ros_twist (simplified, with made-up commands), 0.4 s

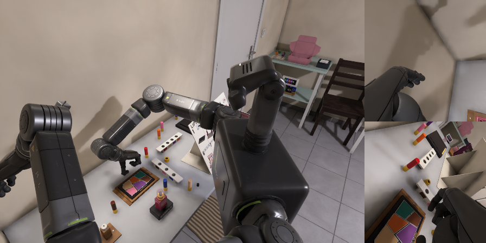R 409 -280 954, -20 15 -97, -60 -80 0, 31, tips 16 15 107, 16 78 108, 6 44 74, -10 41 66, -21 39 60. L 559 71 1297, 0 0 -100, -100 0 0, 96, tips 15 12 123, 21 -106 124, 4 -106 125, -13 -107 122, -28 -104 102. Base. Camera 210 424 1732, -4 -81 -58, -100 4 1

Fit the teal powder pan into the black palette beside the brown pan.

right_twist: {linear: {x: -0.002, y: 0.000, z: -0.003}, angular: {x: 0.00, y: 0.00, z: 0.00}}
right_gripper: {position: 0.031}
right_thumb: {thumb_x: 0.000, thumb_y: 0.000, thumb_z: 0.000}
right_index: {index_x: 0.000, index_y: 0.000, index_z: 0.000}
right_middle: {middle_x: 0.000, middle_y: 0.000, middle_z: 0.000}
right_ring: {ring_x: 0.000, ring_y: 0.000, ring_z: 0.000}
right_little: {little_x: 0.000, little_y: 0.000, little_z: 0.000}
left_twist: {linear: {x: 0.000, y: 0.000, z: 0.000}, angular: {x: 0.00, y: 0.00, z: 0.00}}
left_gripper: {position: 0.096}
left_thumb: {thumb_x: 0.000, thumb_y: 0.000, thumb_z: 0.000}
left_index: {index_x: 0.000, index_y: 0.000, index_z: 0.000}
left_middle: {middle_x: 0.000, middle_y: 0.000, middle_z: 0.000}
left_ring: {ring_x: 0.000, ring_y: 0.000, ring_z: 0.000}
left_little: {little_x: 0.000, little_y: 0.000, little_z: 0.000}
cmd_vel: {linear: {x: 0.000, y: 0.000}, angular: {z: 0.000}}
